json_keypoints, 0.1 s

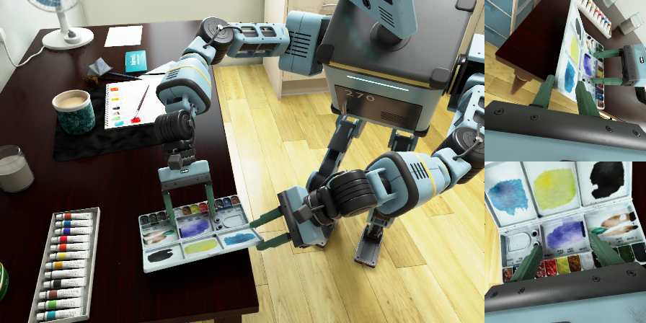R 758 -255 768, 42 44 -79, 71 -70 -1, 82. L 768 -77 815, 36 -72 -59, -64 -65 40, 38. Camera 1242 142 1452, -67 -37 -65, -48 88 0
{"right": {"points": [707.1, -307.6, 863.3, 721.2, -219.0, 768.5, 794.4, -290.6, 767.8]}, "left": {"points": [724.3, 8.9, 885.8, 749.1, -96.3, 826.2, 786.3, -58.3, 802.9]}}

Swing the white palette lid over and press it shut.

{"right": {"points": [707.8, -307.3, 861.8, 724.1, -221.8, 766.6, 791.7, -287.9, 765.8]}, "left": {"points": [702.0, -15.4, 910.2, 736.3, -111.6, 841.8, 772.5, -74.4, 828.6]}}
